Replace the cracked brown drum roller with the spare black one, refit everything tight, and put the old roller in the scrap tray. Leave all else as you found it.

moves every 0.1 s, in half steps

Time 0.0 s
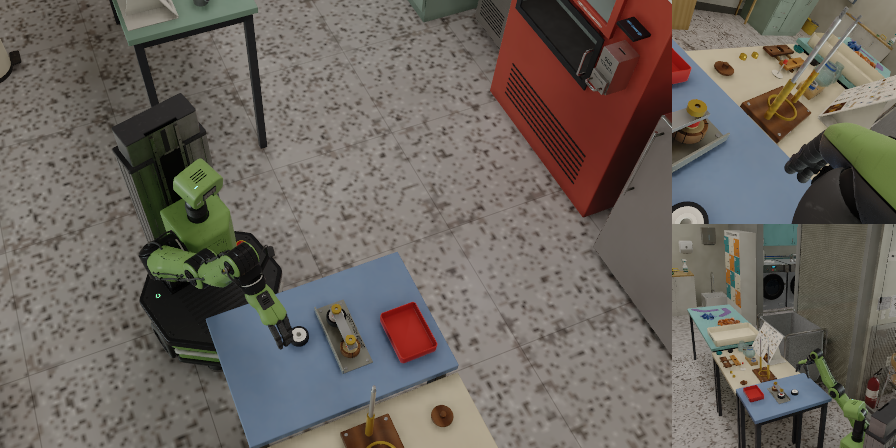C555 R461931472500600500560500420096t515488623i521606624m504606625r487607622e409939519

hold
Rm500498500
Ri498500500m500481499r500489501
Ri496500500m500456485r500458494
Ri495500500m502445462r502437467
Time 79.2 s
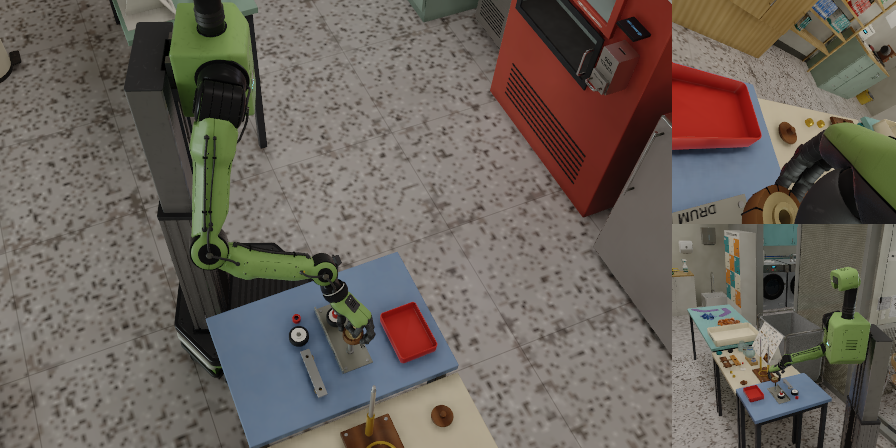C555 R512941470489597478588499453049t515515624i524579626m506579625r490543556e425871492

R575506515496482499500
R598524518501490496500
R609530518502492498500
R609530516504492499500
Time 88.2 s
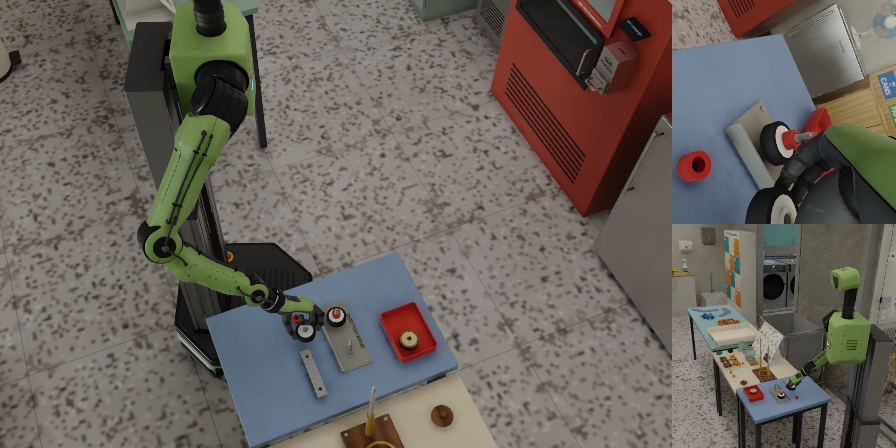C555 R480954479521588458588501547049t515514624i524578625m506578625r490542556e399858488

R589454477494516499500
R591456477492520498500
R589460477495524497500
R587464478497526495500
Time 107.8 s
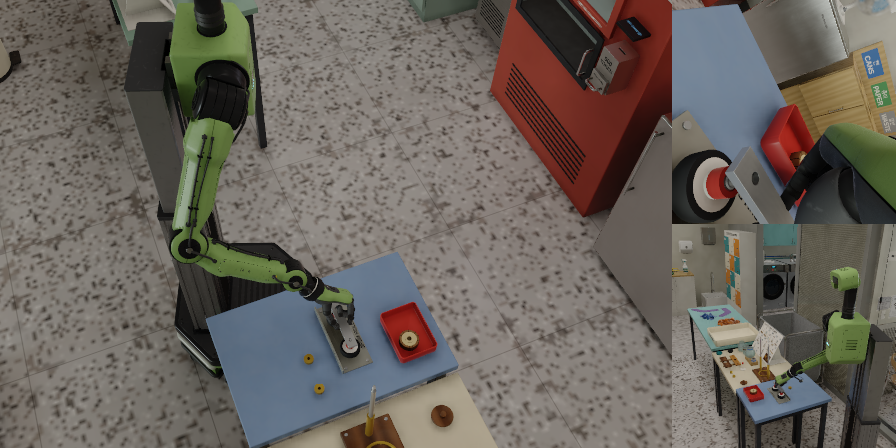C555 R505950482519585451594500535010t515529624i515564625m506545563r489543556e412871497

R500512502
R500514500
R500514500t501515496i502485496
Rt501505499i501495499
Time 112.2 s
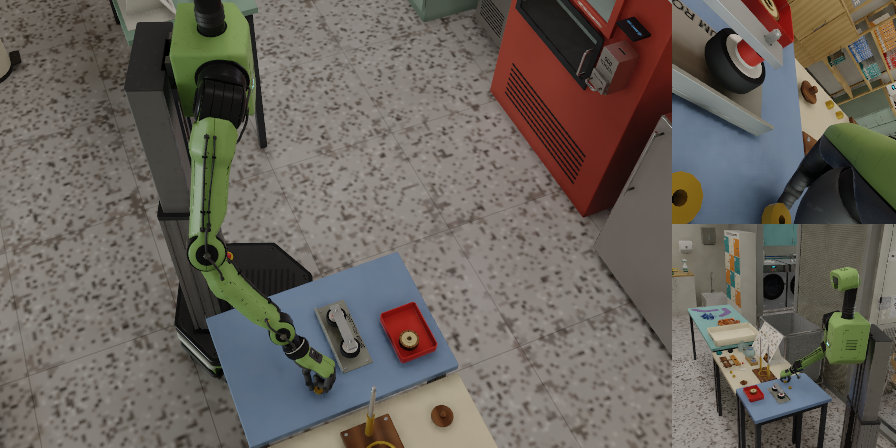C555 R489965442494591460599500484011t515528624i515565625m506544569r490541561e423869490

Rt500513497i502487496m500500497
Rm500500497r500501497
Rm500500497
R500496500
R500480500m500501498r500501498
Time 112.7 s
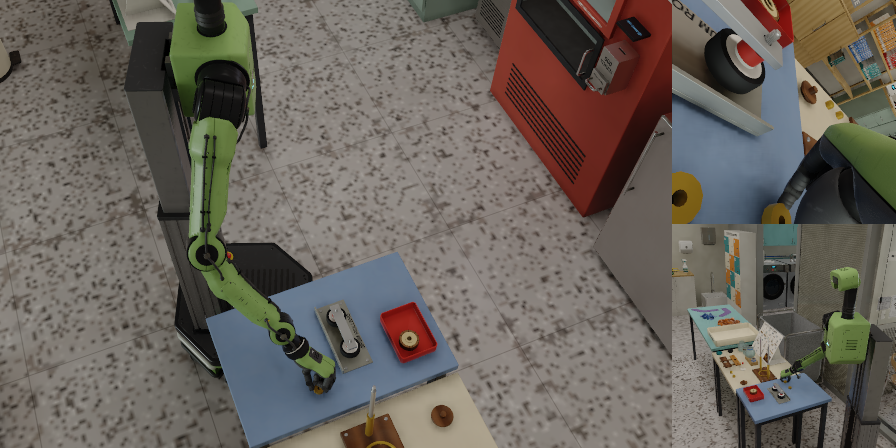C555 R489965442494591460599500484011t515529624i515565625m507544565r490542558e423869490

R503462505500498500500
R514448521498494502500
R528444541497490503500
R542446559497488503500
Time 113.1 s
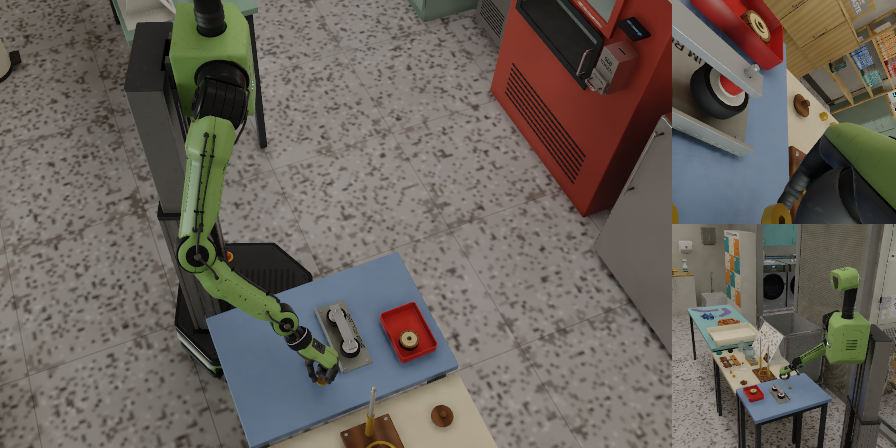C555 R492955446494591459599501488011t515529624i515565625m507545564r490542556e418863485

R548452570498488502500
R551456575498492502500
R551458575498494500500
R550460571500494498500
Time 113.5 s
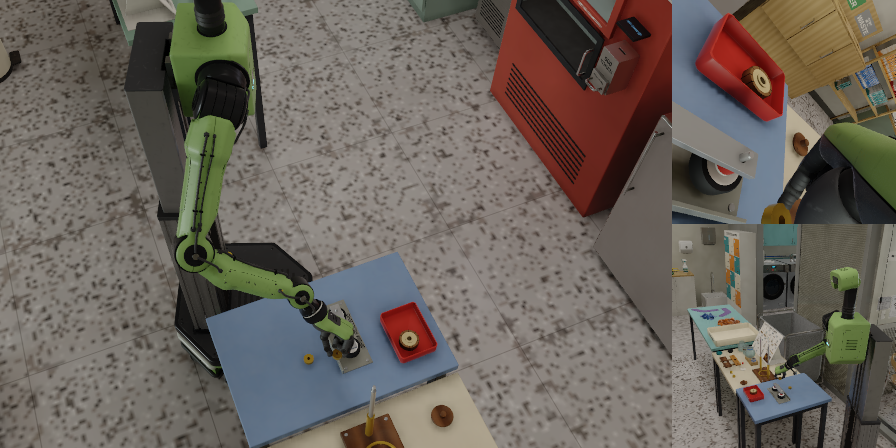C555 R501947459496590457600502494011t515529624i515565625m507545564r490542556e417864486

R545470565
R531496546502496498500
R517518524
R504520509
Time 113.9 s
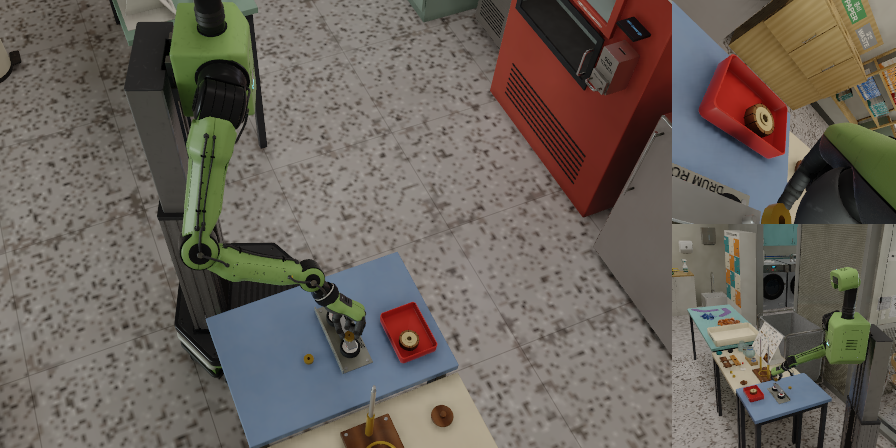C555 R510944470498590457600501497011t515529624i515565625m507545564r490542556e419869491

R502510502500498500500
hold
hold
R500500500504510499500
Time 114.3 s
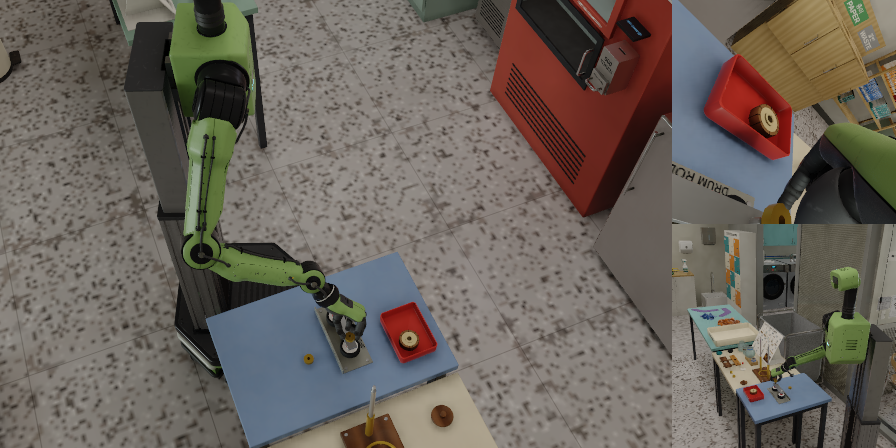C555 R510945470499591457600501498011t515529624i515565625m507545564r490542556e420869492

R502504500509518498500
R502508500511520498500
R502510500506514499500
R502510500
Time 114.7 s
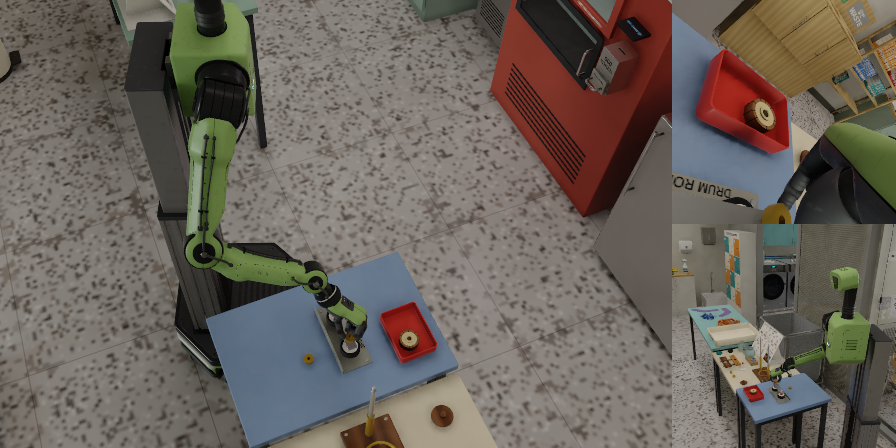C555 R510947470495593463599500487011t515529624i515565625m507545564r490542556e421871493

R500510502500500500500
hold
R498504500
hold
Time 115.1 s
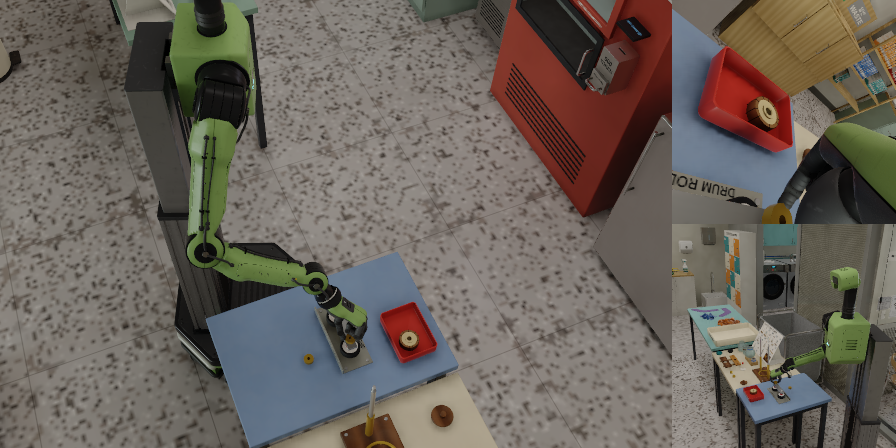C555 R510948470495593464599500486011t515529624i515566625m507545564r490542556e422871494

hold
R500498502
hold
Rt500506498i501493498
Rt499500500i500500501
Rt500499500i500501500
Rt500497500i500502500
Ri500502499
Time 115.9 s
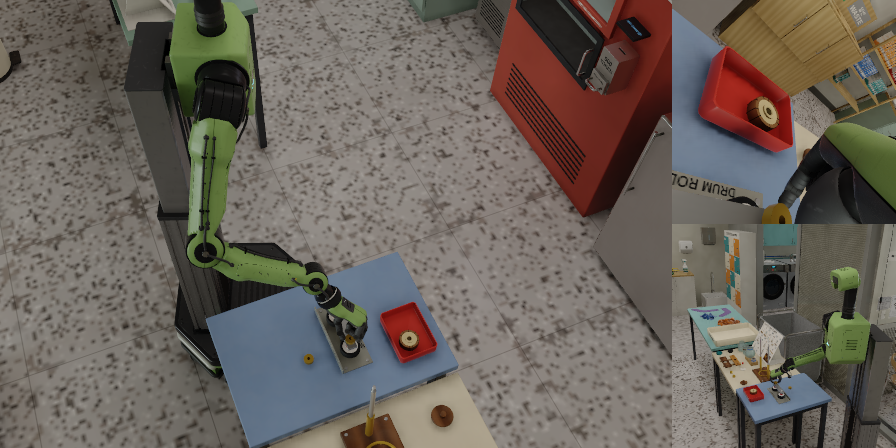C555 R510948471495593464599500486014t514527624i515568625m507545563r490542556e422871494

hold
Rt500498500m500499502r500499502
Rm500499506r500499505
R500500500502506498500r500499505
R500500498507516497500i500500501m500500506r500499506
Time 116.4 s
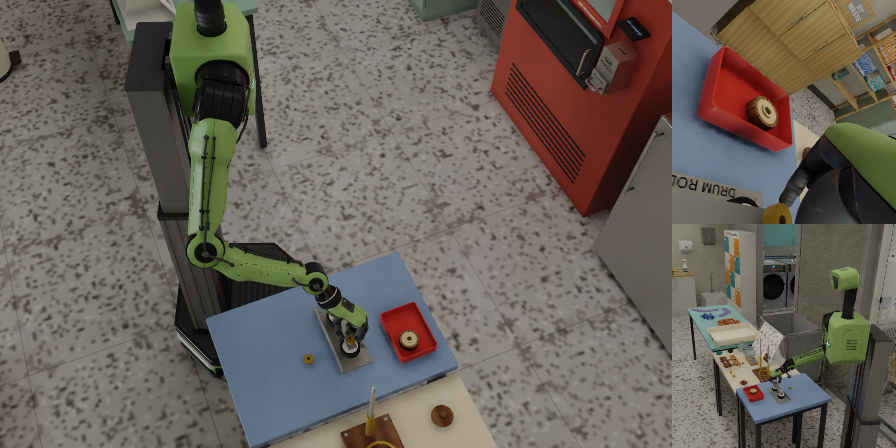C555 R510948471494594465599500484017t514524624i515570625m507543569r490541561e422871494

R501500496511524496500m500500502r500499505
R501500496513528497500m500500502
R501500496511528496500m500500502r500500502
R501498496511526496500
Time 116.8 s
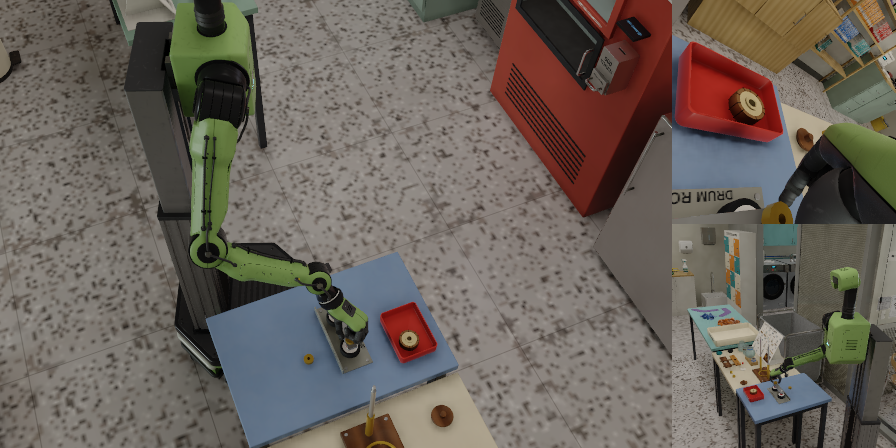C555 R510949470491596474594500467017t514524624i515570626m507543571r490540565e424872494

R494498501509520498500m500500502
R484498507m499500502
R474500498502502498500
R464502480500500500500
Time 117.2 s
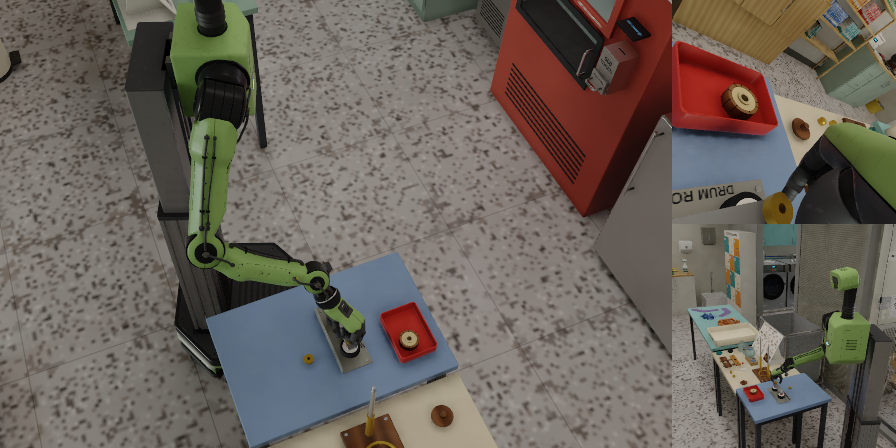C555 R507948470491597479591499459020t514524624i514575626m506543574r490540566e422871493

R483502467496502501500i501494499
R531502462493504505500i501493498
R557498482
R541500519500498500500i499500500
